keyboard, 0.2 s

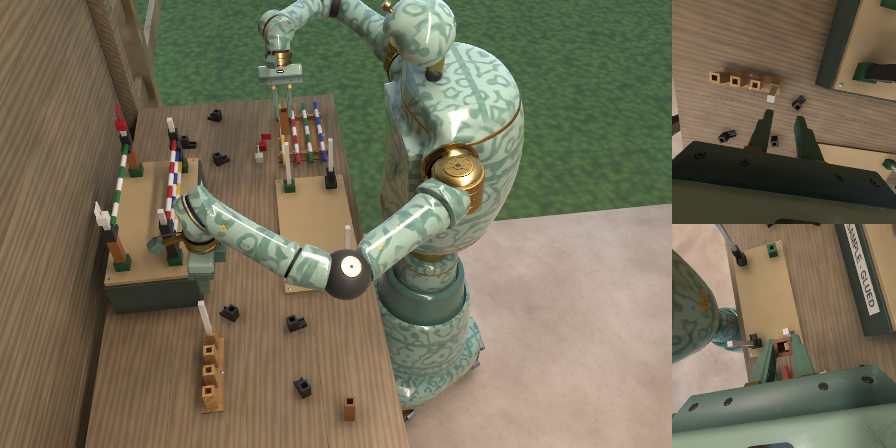R -136 927 1239, 6 86 -50, -99 0 -13, 22. L -268 964 722, -10 99 0, -9 -1 100, 30. Base. Camera 1188, 0 74 67, 100 0 0

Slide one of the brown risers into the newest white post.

R> x8 L> a5 f12 s17 q2
